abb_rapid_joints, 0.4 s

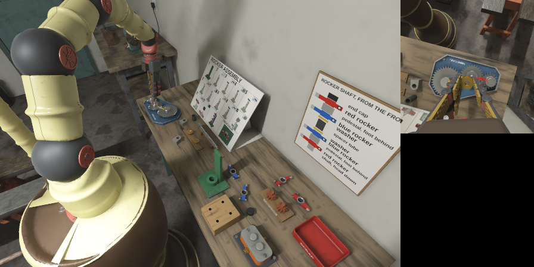R joints -37 28 39 59 6 61 -146, 531 419 127, -17 -1 -98, 0 100 -1, 28. Torso joints 246. Base. Camera 59 -480 750, 46 54 -70, 71 -70 -7
MoveAbsJ [-37.5,28.5,39.1,59.3,6.5,61.2,-145.9], vmax, fine, tool0;
g_MoveTo 27.9;
Set_torso [245.7];
Set_base [0.0,0.0,0.0];

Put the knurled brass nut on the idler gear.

MoveAbsJ [-39.1,31.5,39.4,57.7,6.3,59.2,-149.3], vmax, fine, tool0;
g_MoveTo 16.4;
Set_base [0.1,0.0,0.0];
